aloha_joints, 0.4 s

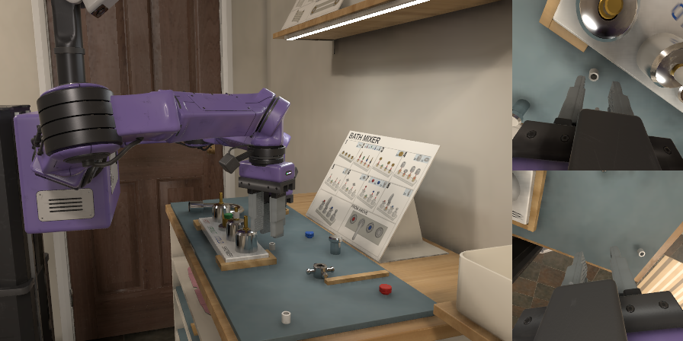R joints 154 73 33 118 -39 -106 30, 425 -343 143, 0 2 -100, 64 -77 -1, 35. L joints 92 -4 86 66 -53 -107 -47, 496 -109 59, -1 1 -100, -49 87 1, 35. Torso joints 720. Base. Camera 226 -1140 395, 22 96 -17, 98 -22 -1
[1.601, -0.073, 1.509, 1.154, -0.919, -1.860, -0.814, 0.37, 2.696, 1.267, 0.568, 2.055, -0.686, -1.845, 0.517, 0.37, 0.720, 0.000, 0.000, 0.000]

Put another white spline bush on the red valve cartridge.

[1.584, -0.090, 1.503, 1.140, -0.947, -1.835, -0.822, 0.37, 2.611, 1.548, 0.533, 1.907, -0.936, -1.906, 0.271, 0.37, 0.719, 0.000, 0.000, 0.000]
